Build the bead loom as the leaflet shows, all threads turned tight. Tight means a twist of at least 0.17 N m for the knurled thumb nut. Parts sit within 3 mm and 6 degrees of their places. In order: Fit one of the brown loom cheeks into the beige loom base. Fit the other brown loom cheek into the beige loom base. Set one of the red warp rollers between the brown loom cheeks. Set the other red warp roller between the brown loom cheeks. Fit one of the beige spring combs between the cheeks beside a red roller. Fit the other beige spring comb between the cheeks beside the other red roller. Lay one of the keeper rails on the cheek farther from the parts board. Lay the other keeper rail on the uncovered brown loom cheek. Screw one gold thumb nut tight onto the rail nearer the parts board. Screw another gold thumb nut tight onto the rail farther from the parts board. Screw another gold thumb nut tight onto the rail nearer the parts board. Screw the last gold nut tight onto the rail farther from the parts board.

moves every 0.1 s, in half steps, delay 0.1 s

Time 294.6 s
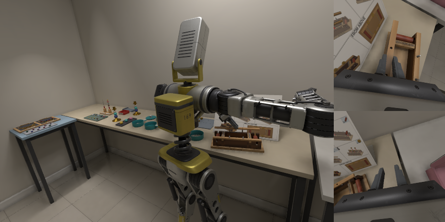C518 R661596455545570555578500437029e600554362 L598623506559578478465500406017e514586568

L500512500497500505500
L502516500494500507500
L502518502494500507500
L500516500
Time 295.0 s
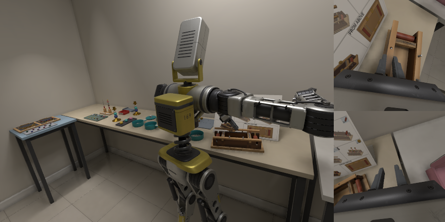C518 R661596455545570555578500437029e600554362 L598626506555580475465495406017e514586568

L500516502
L500514502501500496500
L498510502502500492500
L498506502
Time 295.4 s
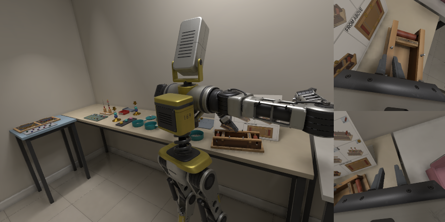C518 R661596455545570555578500437029e600554362 L598629506557579475465496406017e513588567

L500502500
hold
hold
L500502500500500500512
hold
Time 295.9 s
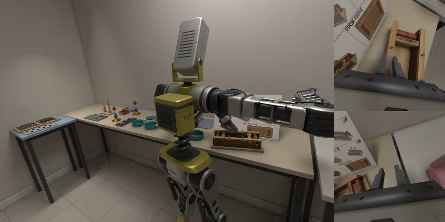C518 R661596455545570555578500437029e600554362 L598629506557578476465497406029e512589567

hold
hold
L502486500
L502464500
L492452511500492502512
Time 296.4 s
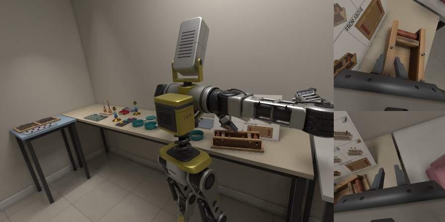C518 R661596455545570555578500437029e600554362 L598627506557578476465497406029e513587568

L474454529501480506500
L457470552500464510500
L440494573501450515500
L430510584503442517500
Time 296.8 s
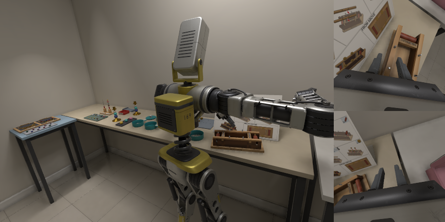C518 R661596455545570555578500437029e600554362 L593619512557581484479495402041e510584571

L425514587503438517500
L423514586501438516500e445502511
L423514586501438516500
L422514584499440516500
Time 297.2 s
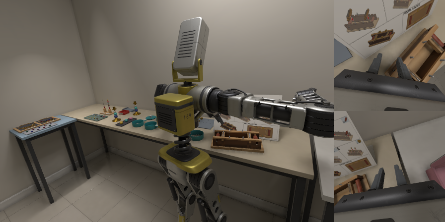C518 R661596455545570555578500437029e600554362 L575622533547588512530497405041e495583575

L422514582495440515500
L428514583491440514500
L442512586487438512500
L461512592487438512500
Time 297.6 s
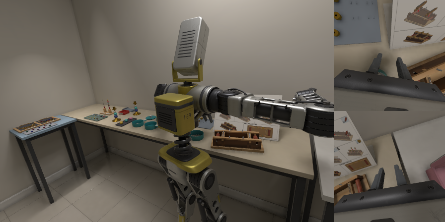C518 R661596455545570555578500437029e600554362 L558625551528593524569498428041e481580577

L482512596487440512500
L498512600488440510500
L506510601486440507500
L512510600485440503500
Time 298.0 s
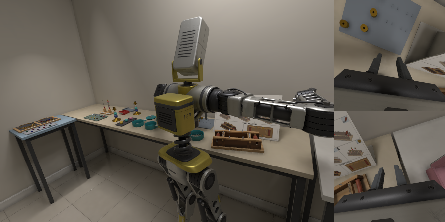C518 R661596455545570555578500437029e600554362 L555627569512596524592498461041e479579577

L514510601485440501500
L514510601486440499500
L514508601484440497500
L514508601484440497500
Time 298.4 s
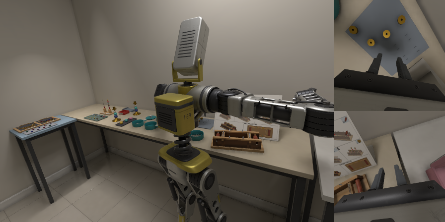C518 R661596455545570555578500437029e600554362 L557629591501599515600498506041e485579577

L516510603486440497500
L514510589488448498500
L511506568491460496500
L508502542496474497500
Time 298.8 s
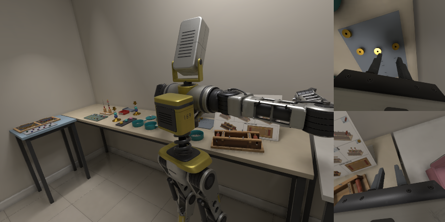C518 R661596455545570555578500437029e600554362 L560631612499600502588500548041e497578577

L504500519500490500500
hold
L500500502
hold
